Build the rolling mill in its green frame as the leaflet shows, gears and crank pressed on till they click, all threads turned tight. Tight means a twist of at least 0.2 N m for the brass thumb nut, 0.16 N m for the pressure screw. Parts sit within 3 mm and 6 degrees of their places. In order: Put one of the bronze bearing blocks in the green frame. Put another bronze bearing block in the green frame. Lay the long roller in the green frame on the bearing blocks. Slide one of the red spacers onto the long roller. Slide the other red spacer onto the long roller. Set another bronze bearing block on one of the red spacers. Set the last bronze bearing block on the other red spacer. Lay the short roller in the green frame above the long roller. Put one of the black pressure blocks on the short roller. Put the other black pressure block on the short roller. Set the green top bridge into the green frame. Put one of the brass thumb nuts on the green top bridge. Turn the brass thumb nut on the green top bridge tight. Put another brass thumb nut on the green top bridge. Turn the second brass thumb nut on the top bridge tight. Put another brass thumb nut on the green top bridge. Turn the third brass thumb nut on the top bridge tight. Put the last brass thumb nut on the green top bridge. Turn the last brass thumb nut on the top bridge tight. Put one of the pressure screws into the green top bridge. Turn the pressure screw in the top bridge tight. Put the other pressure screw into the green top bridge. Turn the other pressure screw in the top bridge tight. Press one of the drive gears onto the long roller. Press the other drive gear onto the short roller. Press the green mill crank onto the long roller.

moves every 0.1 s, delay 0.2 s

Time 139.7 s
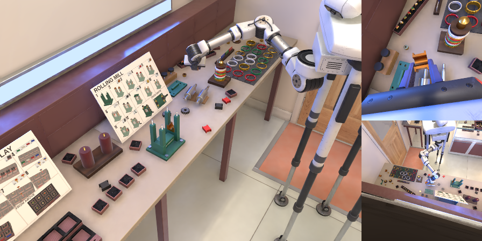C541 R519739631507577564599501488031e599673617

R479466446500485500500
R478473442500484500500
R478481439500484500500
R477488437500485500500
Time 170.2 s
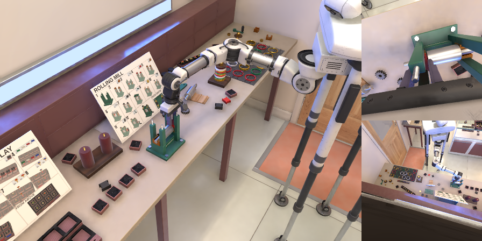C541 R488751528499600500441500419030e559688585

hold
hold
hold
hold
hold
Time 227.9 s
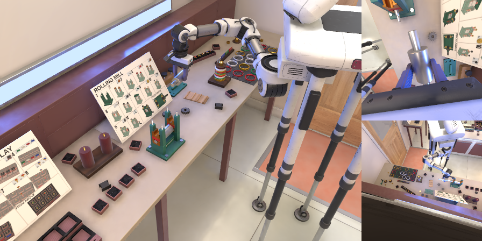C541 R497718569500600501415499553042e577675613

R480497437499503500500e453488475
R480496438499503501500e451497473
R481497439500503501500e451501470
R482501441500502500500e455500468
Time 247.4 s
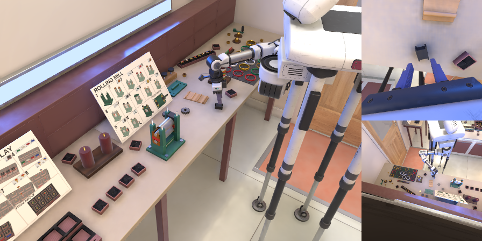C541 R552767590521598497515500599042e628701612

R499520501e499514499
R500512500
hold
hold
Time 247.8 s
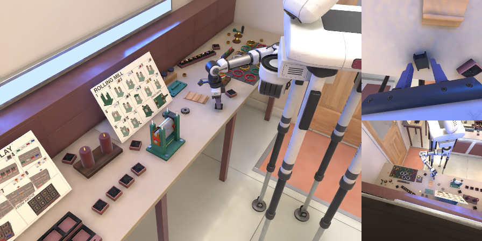C541 R551776591521598497515500599042e627706611

hold
R500500500500500501460
R500500500500500500460
R500500500500500500460
hold
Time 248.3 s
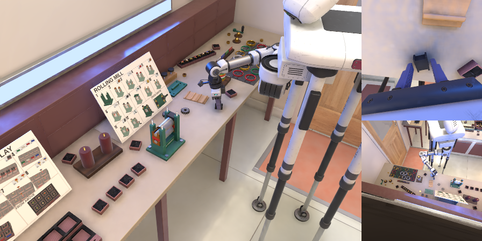C541 R551776591520598497515500599042e627707611

R500500500500500500465
hold
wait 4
R500486500
R499471500
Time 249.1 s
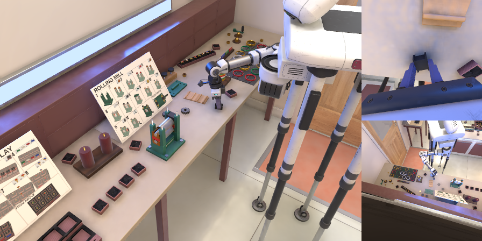C541 R551776591520598497515500599030e627707611

R496460497500501500500
R492455491500502500500
R484450482500504500500
R477447475500506500500e467455507
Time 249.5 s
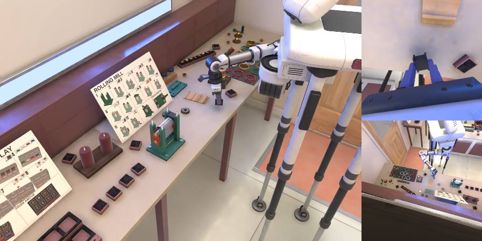C541 R551769591520598497515500599030e627701612

R473445471500507500500
R472444470500507500500
R471446468499507500500
R468449466499507500500
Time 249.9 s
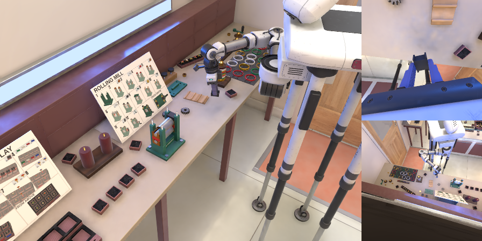C541 R542745581520598496523499597030e616686615

R465455462499507499500
R461463458500507499500
R457474454500508500500e438480488
R454484451500508501500e435489485
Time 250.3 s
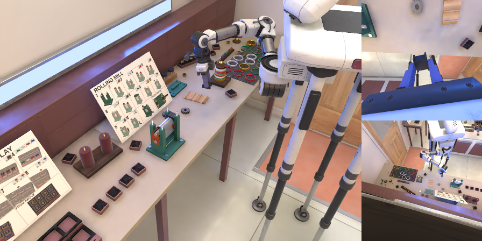C541 R529724567520598493532500595030e597672614

R453493449499507501500e435492480
R453499449499507500500e437492475
R453503449500507500500e439494471
R452506449500507501500
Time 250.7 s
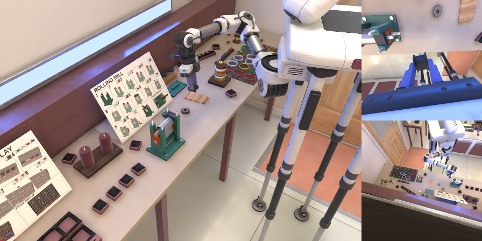C541 R510716547519598491542500591030e570666608

R452509450500506501500
R453511451500506501500
R456513453500507501500
R460513458500506501500
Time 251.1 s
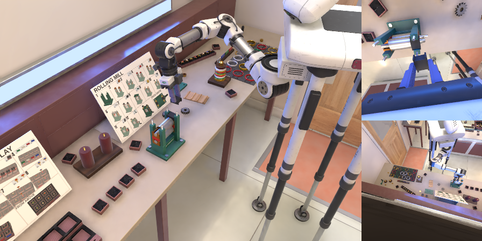C541 R491718527518598490551500586030e546664595

R469511468500505500500
R478508478
R488505490500502501500
hold
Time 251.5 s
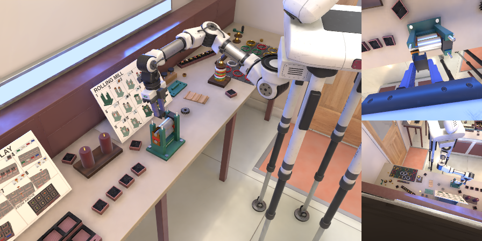C541 R474722509518598488557499582030e529666580

hold
hold
hold
hold
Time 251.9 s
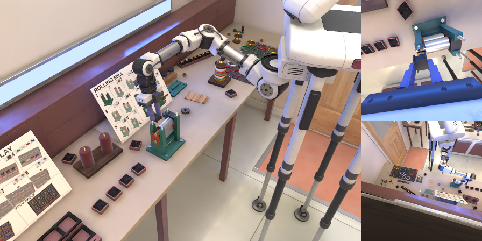C541 R471724507517598488559500581030e526667577

hold
R501508499
R502517497
R503521497500500501500
R502519498
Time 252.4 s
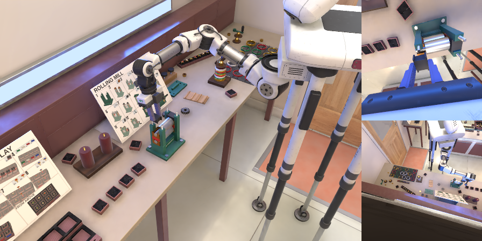C541 R472726507517598488559500581030e526667578

R502514499
R501509499
R500506500
R500505500
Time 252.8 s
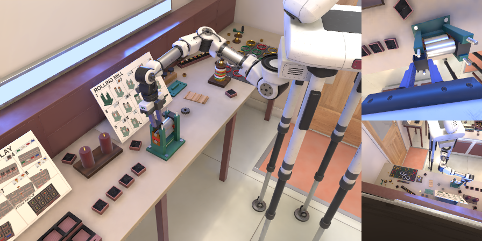C541 R473733506516598488559500581030e526671578

hold
hold
hold
R500507500
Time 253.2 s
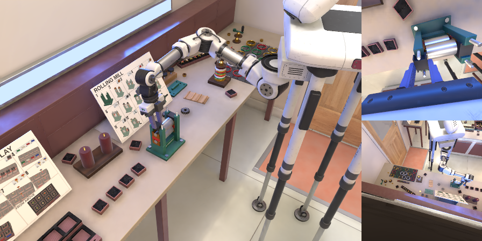C541 R472735506516598488559500581030e525671579

R500514501500499500500
R500514500
R500508500
R500503500
hold
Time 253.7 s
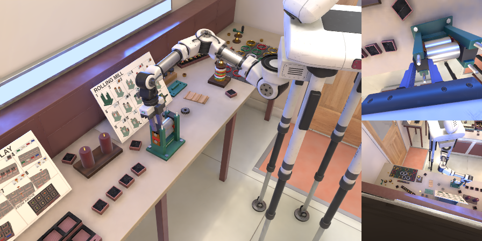C541 R472739506516598488558500581030e525674579

hold
R500500500500500500512
hold
hold
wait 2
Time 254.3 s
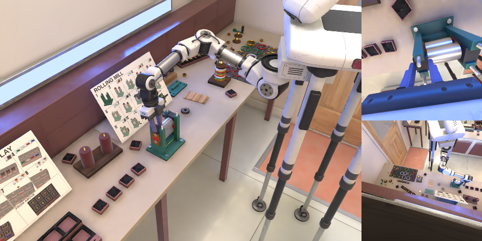C541 R472740506516598488558500581030e525674579

hold
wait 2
R500487500
R500473503501501501481
R501462514501505501500
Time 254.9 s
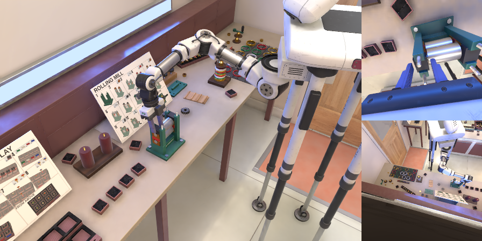C541 R472740506516598488558500581042e525674579

R504461528501509501500
R506470546501514501500e528494530
R508481558502518501500e534503538
R509488565502520501500e539502538
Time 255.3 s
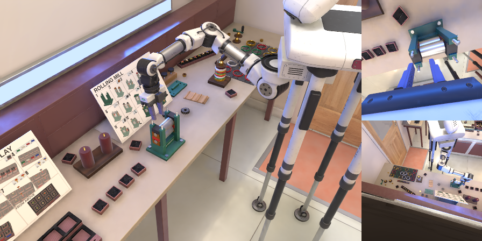C541 R473727511514598488563500577037e530667582

R509489565502520501500
R509491566502519501500
R509493566502519501500
R509496567503520501500
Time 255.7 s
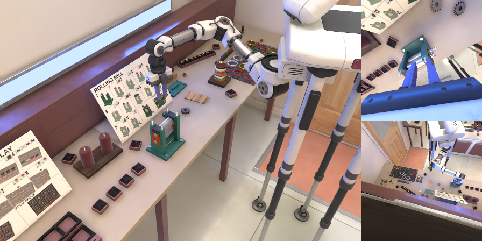C541 R477720539508599488584500555023e546666596

R510498566503520501500
R510500566503520501500
R509503566503520500500
R509510566503520500500
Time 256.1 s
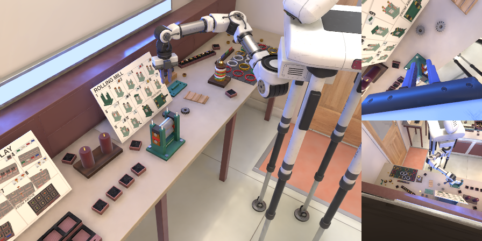C541 R482718567503599490596500530023e563664605

R509518564503521500500
R509527560503521500500
R508534556503521500500e515517510
R507542551503521500500
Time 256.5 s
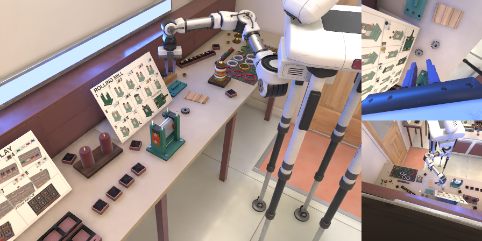C541 R486723594500600493600500500023e575664609

R507548547503520500500
R507550544503520499500
R506550543503519499500
R505547540502518500500
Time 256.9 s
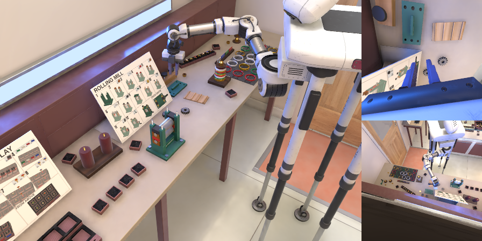C541 R489741614499600497596500471023e580672613

R505543535502516500500
R505533527502513500500
R503523519502509500500
R501511510
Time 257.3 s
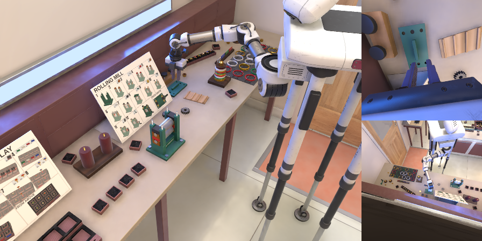C541 R492759630500600499586500448023e580682615

hold
R500500500
hold
hold
R497509501500501499500
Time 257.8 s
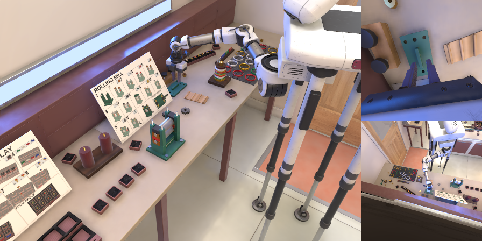C541 R492764634499600500583501444023e579685615

R494518502
R494522502
R496520501
R499518500
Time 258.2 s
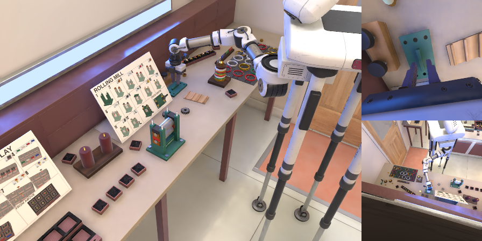C541 R491767634500600500582500443023e577687615

R500516500
R500509500
hold
hold
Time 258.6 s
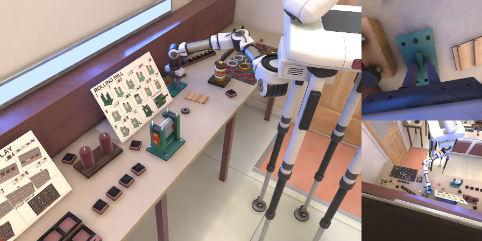C541 R490775635500600500582500443023e575691615

R500500500
R500500500500500500477
hold
R500500500
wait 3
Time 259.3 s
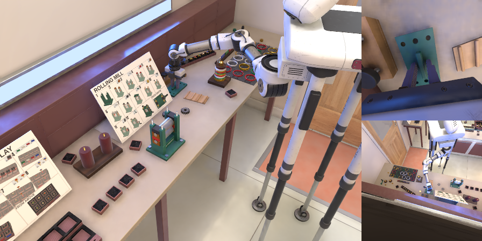C541 R490776635500600501582500443023e575692615

hold
hold
R500487500
R500473500
R501457499500496500500
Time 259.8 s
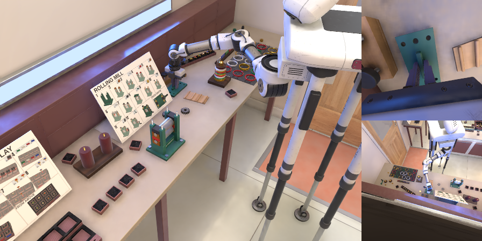C541 R490776635500600501582500443012e575692615

R506447497500491500500
R512442493500482501500
R518440488500474501500
R521440485500469500500
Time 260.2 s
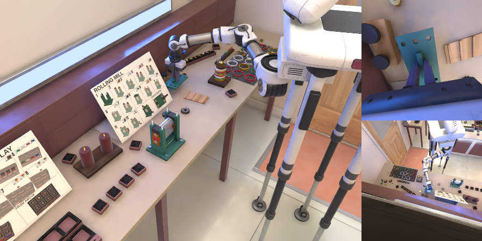C541 R492759634501600500587500450012e577684615

R522440484500468500500e527475497
R521443483500468500500e526478496
R520447480499468500500e523479495
R517453474500468500500
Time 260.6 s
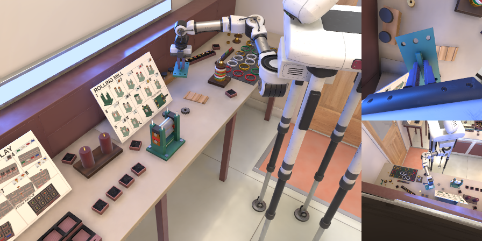C541 R499739628500600500599500486012e588672614

R515460468500468500500
R512469460500468500500
R510477454499468500500
R507485447499468500500
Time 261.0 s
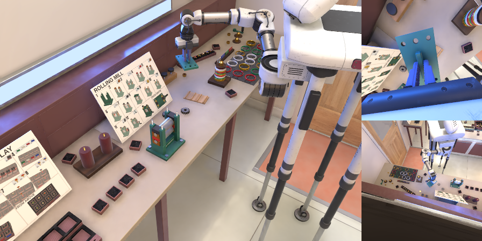C541 R507719616500600500593500537012e597664612

R504491442500468500500
R503495438500467501500
R503496437499467500500
R503496437499468500500
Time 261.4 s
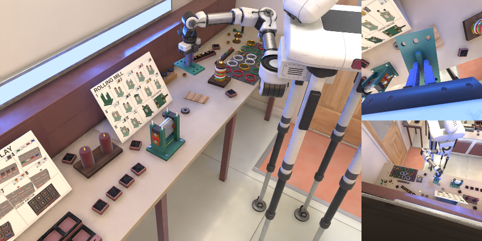C541 R509715597500600500571500570012e599662611

R503496437500468500500
R503497437500468500500
R503497437499468500500
R501498438499468500500
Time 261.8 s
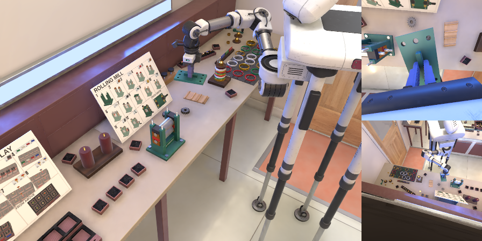C541 R510715571500600500532500595012e592662611

R499498438499468500500
R494500439500468500500
R490502441500468501500e444505482
R484505443499468501500e441508477
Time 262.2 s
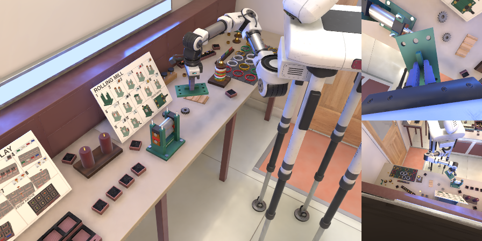C541 R510715543501600500481500598012e576662608

R480507445499469500500
R476508449500470500500
R475508453500472500500
R479506464499478500500
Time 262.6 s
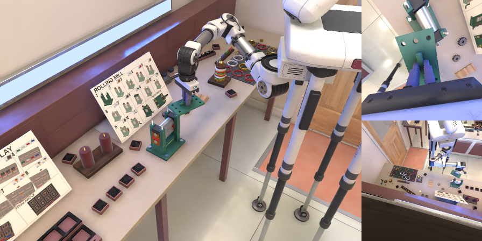C541 R503719520500600500440500580012e552664600

R484504475499485500500
R492501488500493501500
R497498496500498501500
hold
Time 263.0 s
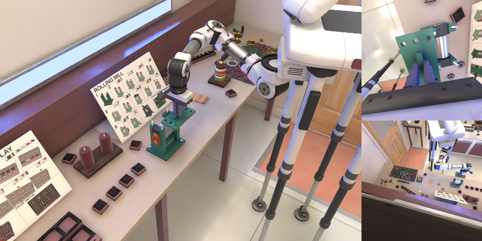C541 R496722507501600500420501560012e536668589

hold
hold
hold
hold
hold
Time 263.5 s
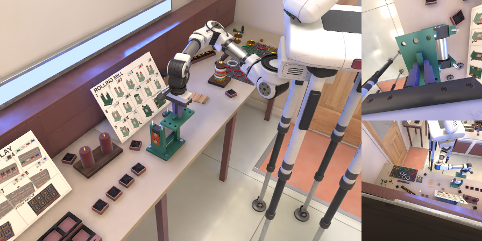C541 R495722506500600500419500559012e535668588

R491497507
R481498515
R472499522500500499500
R470501524
R475504520500499500500
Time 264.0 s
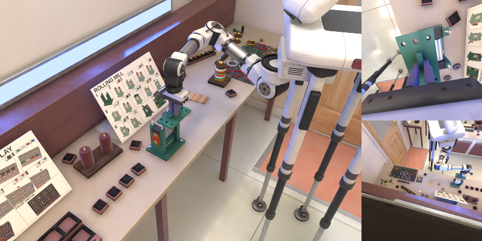C541 R491722509500600500419500559012e535669588

R484508513
R493507506
R498505502
R500504500
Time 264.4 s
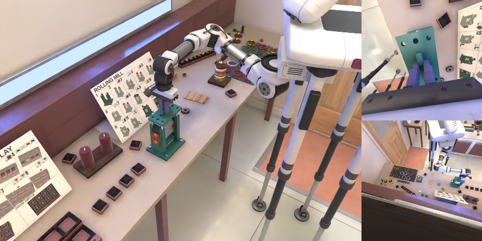C541 R481725517501600499419501558012e535672590

R501503500
hold
hold
hold
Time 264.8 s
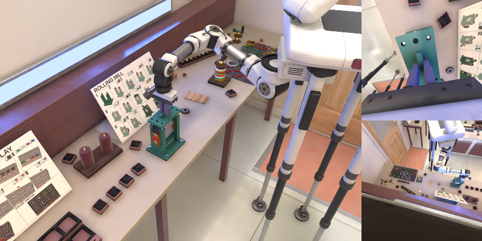C541 R480729518501600500419501558012e535674590

R501502500
R501506500
R501508500
R501506500500501500500
R501504500
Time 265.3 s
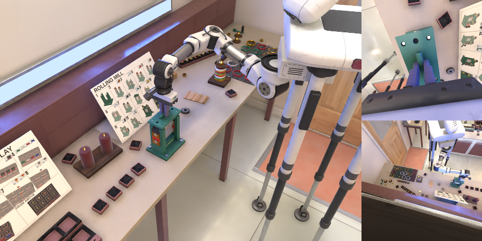C541 R480731517501600499419501558012e535675590

R501502500500500500500
hold
hold
R500497500500500500500
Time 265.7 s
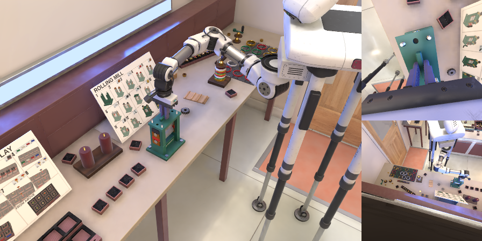C541 R480734517500600500419500559012e534676591

hold
hold
hold
R500500500500500500511
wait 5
